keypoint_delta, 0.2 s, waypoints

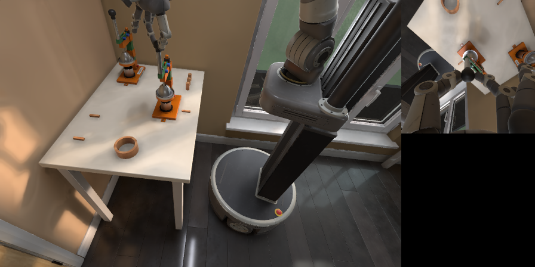R -136 292 709, -1 100 7, -65 -6 76, 28, tips 0 -27 176, 30 112 167, 0 24 178, -30 112 167. Base. Camera 1426, 6 74 67, 100 -8 0

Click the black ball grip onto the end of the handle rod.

R500498501491499511511501487t500505498i500499501m500492497r500498501 B500500500
